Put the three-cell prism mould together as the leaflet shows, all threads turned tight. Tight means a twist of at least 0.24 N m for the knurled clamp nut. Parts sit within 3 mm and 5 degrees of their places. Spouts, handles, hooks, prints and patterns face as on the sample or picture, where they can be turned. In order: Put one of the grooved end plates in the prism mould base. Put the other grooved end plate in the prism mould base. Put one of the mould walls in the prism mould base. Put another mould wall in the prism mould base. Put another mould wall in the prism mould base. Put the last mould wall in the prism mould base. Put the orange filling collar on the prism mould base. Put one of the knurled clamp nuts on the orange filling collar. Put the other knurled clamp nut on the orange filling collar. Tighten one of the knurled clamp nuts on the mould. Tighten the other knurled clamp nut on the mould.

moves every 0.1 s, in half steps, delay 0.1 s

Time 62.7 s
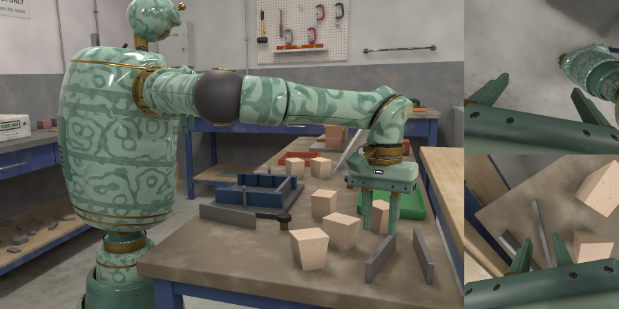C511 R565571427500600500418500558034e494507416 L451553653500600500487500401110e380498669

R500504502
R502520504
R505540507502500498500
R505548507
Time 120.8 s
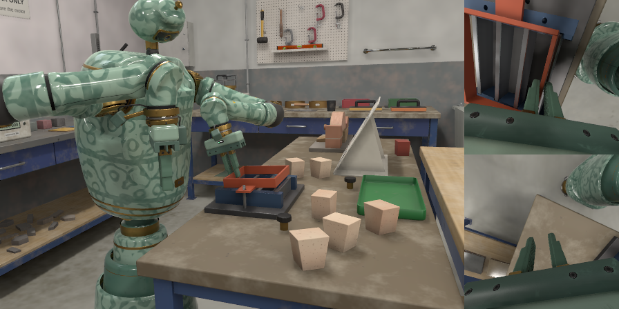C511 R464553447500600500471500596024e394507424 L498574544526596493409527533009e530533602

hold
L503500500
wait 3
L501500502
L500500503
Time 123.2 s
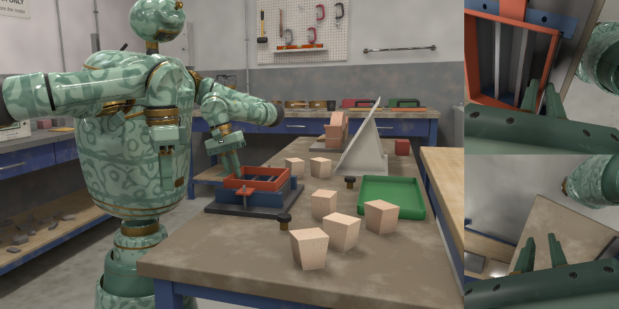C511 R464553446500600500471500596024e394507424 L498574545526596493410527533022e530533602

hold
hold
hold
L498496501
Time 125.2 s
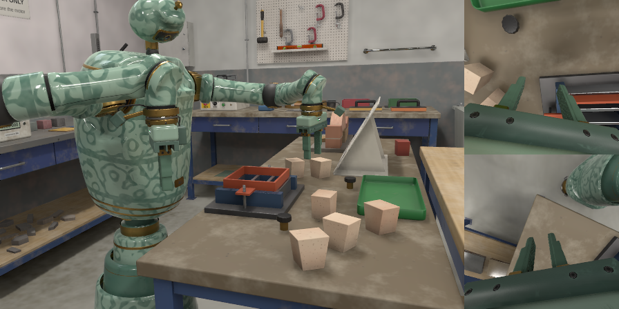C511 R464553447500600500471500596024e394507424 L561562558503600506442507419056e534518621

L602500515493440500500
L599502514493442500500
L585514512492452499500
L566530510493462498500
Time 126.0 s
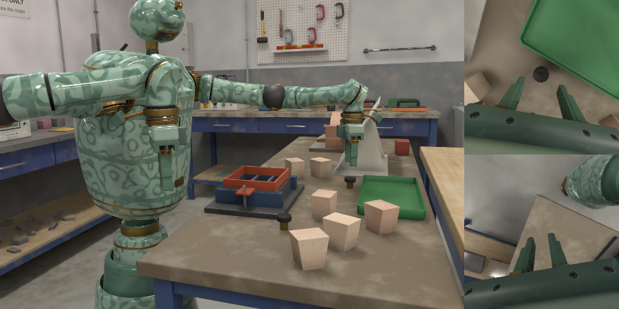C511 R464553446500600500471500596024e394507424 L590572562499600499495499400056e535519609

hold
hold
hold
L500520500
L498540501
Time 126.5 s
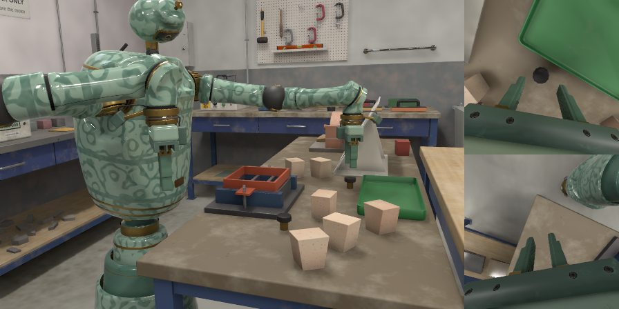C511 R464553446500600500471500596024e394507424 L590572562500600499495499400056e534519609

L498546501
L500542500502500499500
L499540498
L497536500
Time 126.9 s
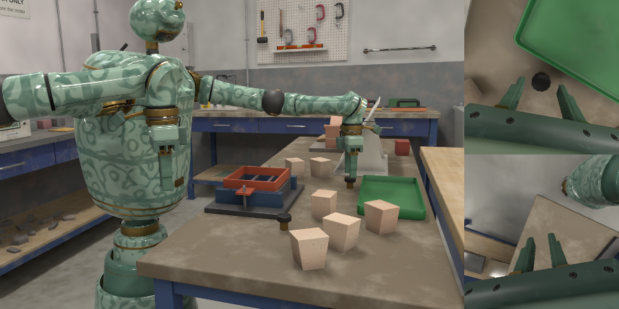C511 R464553447500600500471500596024e394507424 L590581563500600500495500400056e534524608

L498522501
hold
hold
L500498500500500500474
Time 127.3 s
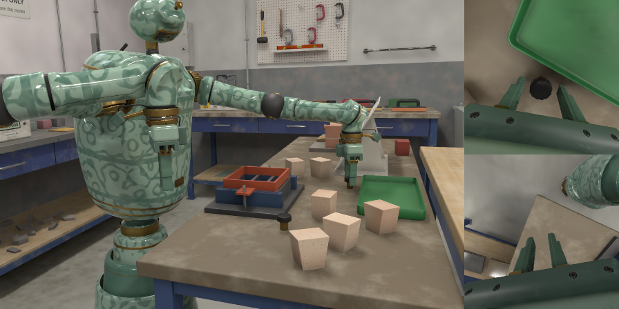C511 R464553447500600500471500596024e394507424 L589586562500600500495500400056e533526607

hold
hold
hold
L498498501
L498498501500498500494
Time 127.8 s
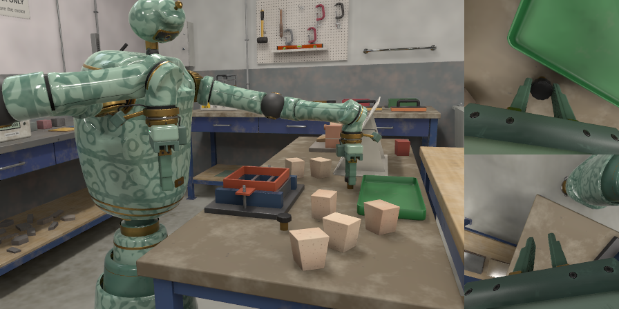C511 R464553447500600500471500596024e394507424 L590586562500600500495500400034e533526607

hold
L500498500500500500500
hold
L500494500
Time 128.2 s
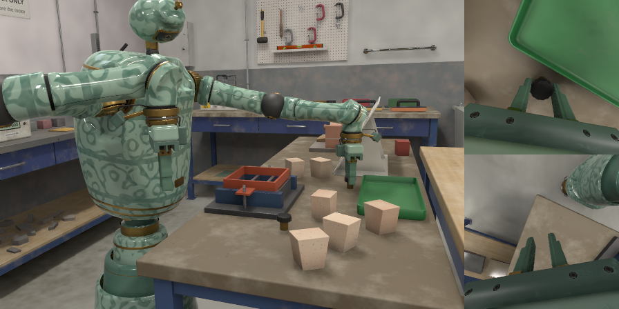C511 R464553447500600500471500596024e394507424 L590586562500600500496500400034e533526607

L498474501
L498448501
L498422501
L496408501
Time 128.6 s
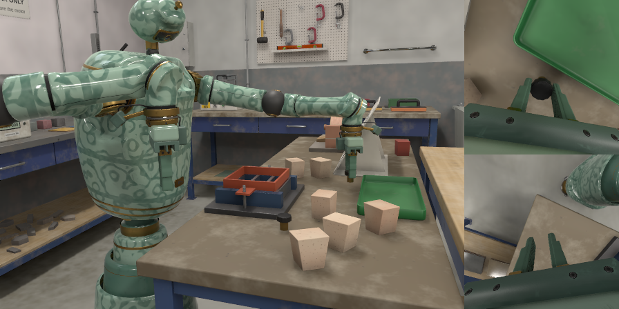C511 R464553447500600500471500596024e394507424 L590579562500600500495500400034e534524608

L474408502500496500500
L450422503500490500500
L425454507501486502500
L406484509500484503500
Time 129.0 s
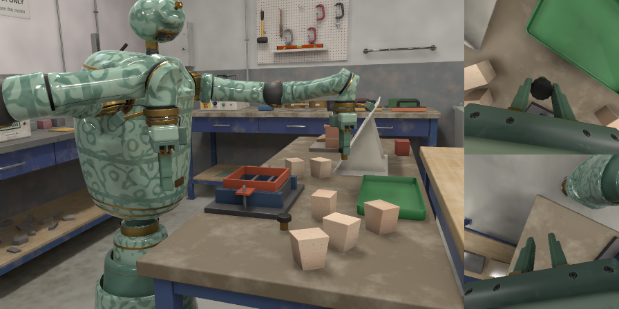C511 R464553446500600500471500596024e394507424 L583561563501600500500500400034e535516615

L396498509500482503500
L395500511500482503500
L393500509500482503500
L393502509500482503500
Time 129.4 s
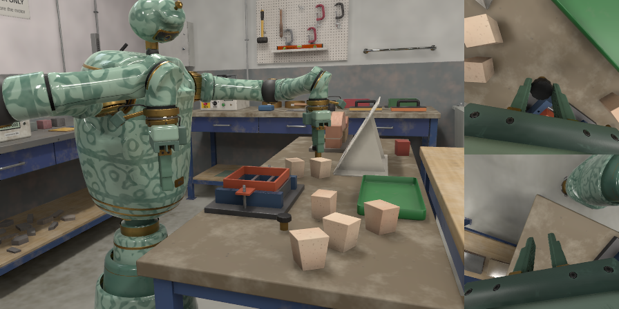C511 R464553447500600500471500596024e394507424 L561560565501600500513500401034e534514629

L396502509500482503500
L396500509500482503500
L396500509500482503500
L401502509500482503500e495494514
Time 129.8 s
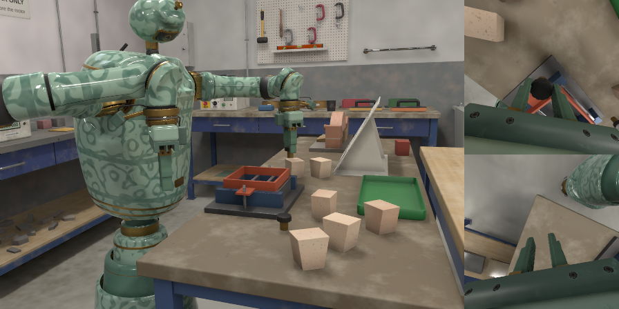C511 R464553447500600500471500596024e394507424 L539560567501600500526500403034e532511637

L425514505500486503500
L454524503500492503500
L478520501
hold
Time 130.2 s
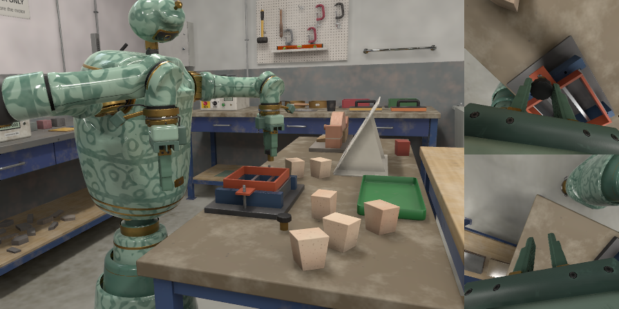C511 R464553447500600500471500596024e394506424 L526563568500600500534500406034e531511639

hold
hold
L497502500
L494504499
L494508499
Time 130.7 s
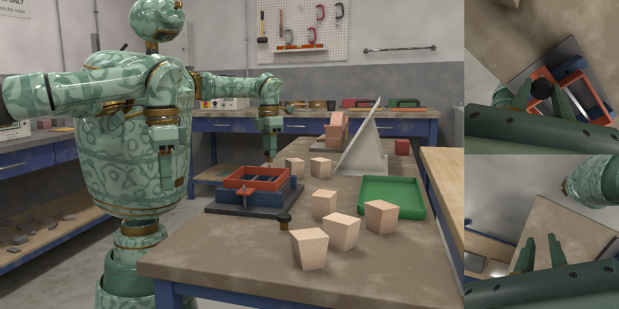C511 R464553447500600500471500596024e394506424 L526564568500600500534500406034e531512639

L496510501
L498510501
L500510500
L500510500
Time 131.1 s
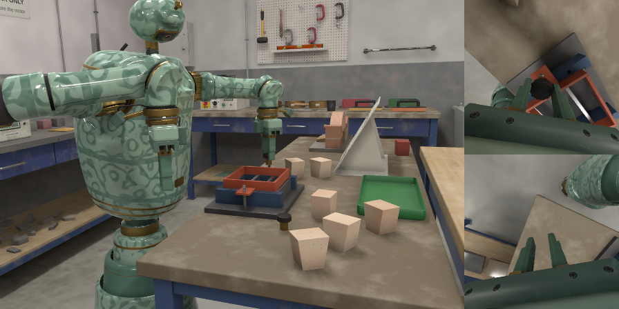C511 R464553447500600500471500596024e394506424 L525566568500600500534500406034e531513639

L498512501
L500500500
hold
hold
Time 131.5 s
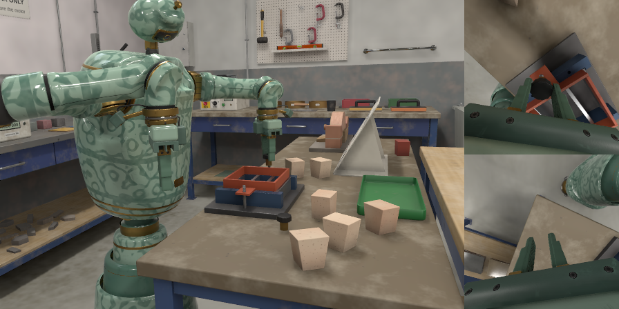C511 R463553447500600500471500596024e394506424 L525566568500600500534500406034e531513639

hold
hold
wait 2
L497500502
L495500504
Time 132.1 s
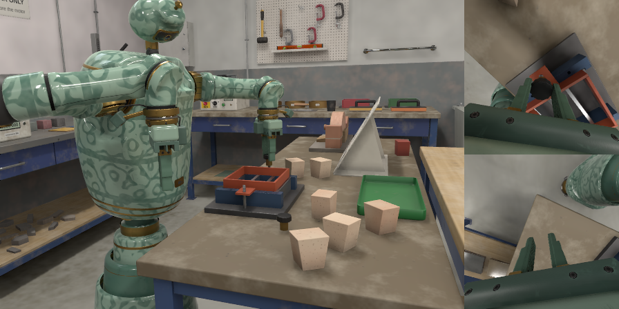C511 R464553447500600500471500596024e394507424 L525566568500600500534500406034e531513639

L498502504500498500500
L501502504
L503502500
L503502498
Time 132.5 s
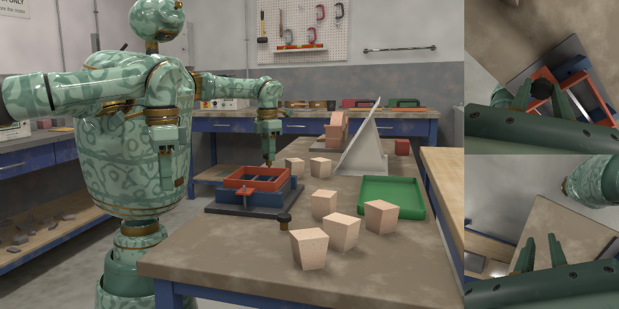C511 R463553446500600500471500596024e394506424 L525566568500600500534499406034e531513640

L499502496
L495500496
L493498500
L494500502
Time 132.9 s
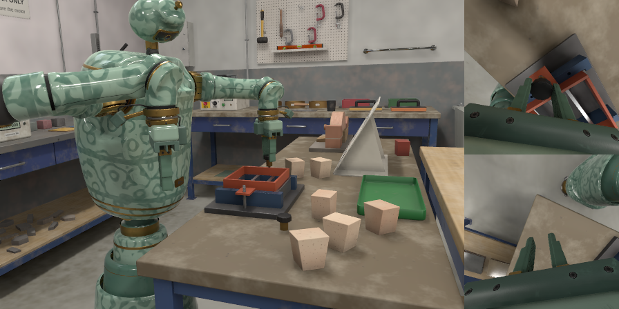C511 R464553447500600500471500596024e394507424 L525567568500600500535500406034e531513639

L497502502
L498506501
L498510501
L498510501
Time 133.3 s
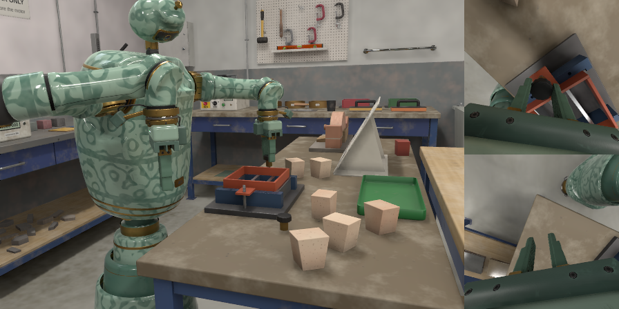C511 R464553447500600500471500596024e394506424 L525567568500600500534500406034e531514639

L498510501
L498510501
L497510500
L496510501
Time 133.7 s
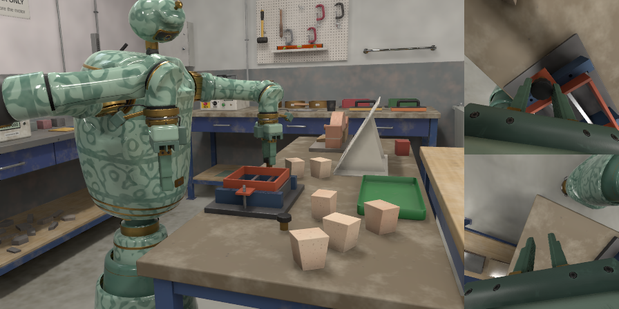C511 R464553446500600500471500596024e394506424 L525569568500600500534500406034e531515639

hold
hold
R513500507500484500532
R527502515500466500500
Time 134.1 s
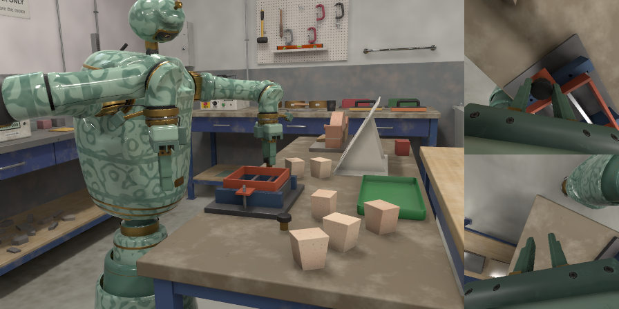C511 R464553447500600500470500595024e394506424 L525569568501600500534500406034e531515639

R540504519500450500500
R548506523500440500500
R551506527500434500500
R551504527499434498500
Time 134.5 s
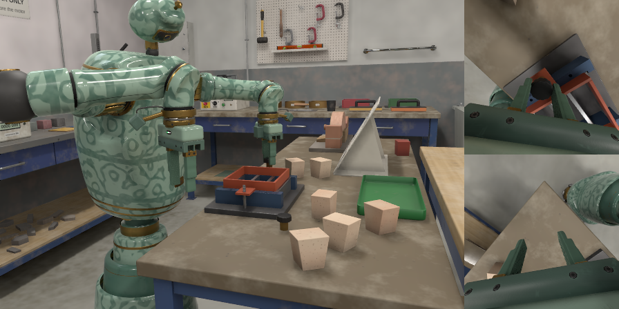C511 R473555451500600500436499576056e405504422 L525569568501600500534500406034e531515639

R551504527500436497500
R550506525502436499500
R550506525500434500500
R551506527499434498500e562492505
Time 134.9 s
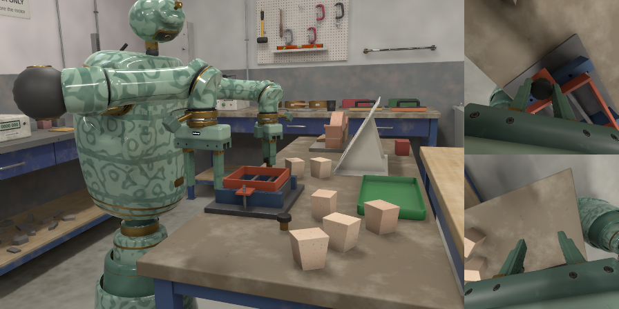C511 R483556457500600501407499538056e418503421 L525569568501600500534500406034e531515639

R551506527499434498500e562494508
R550504525500436500500e560506509
R552506525502436499500e556510510
R551506527502434499500e557510514
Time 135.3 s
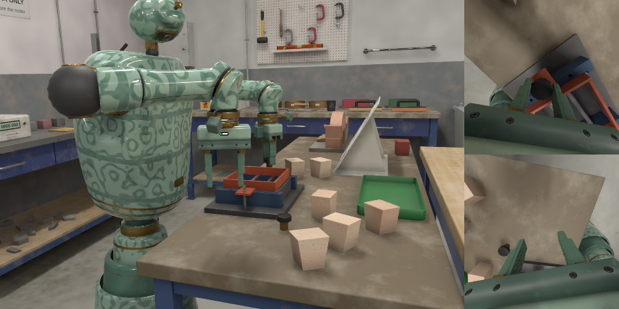C511 R494558463499600500401499489056e432503423 L525569568501600500534500406034e531515639

R551504527499434498500
R551506527499434498500
R551506527500436500500
R550506525502436499500
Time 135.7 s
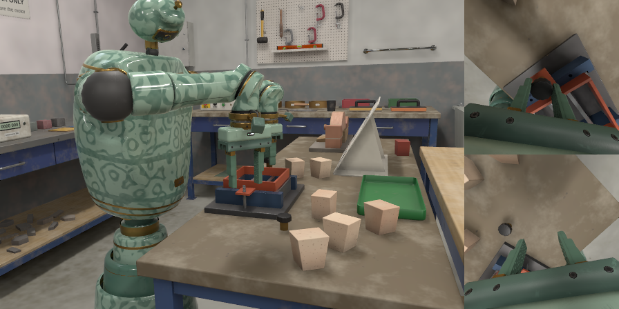C511 R506559468499600500417499444056e445505426 L525569568501600500534500406034e531515639

R550506525502434499500
R550506525499434498500
R551506527499436498500
R551508527500436500500
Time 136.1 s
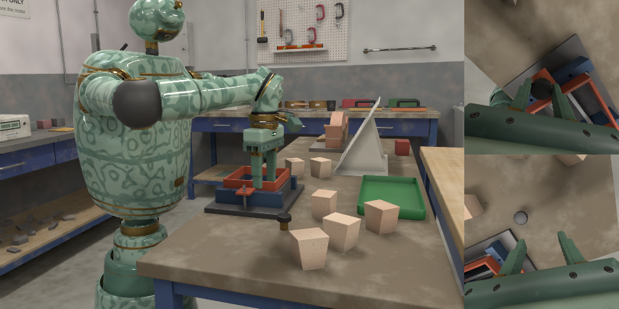C511 R518561475499600500458500409056e458510433 L525569568501600500534500406034e531515639

R547516525500440500500
R541528521500448497500
R524540512500468497500
R509544505500486500500
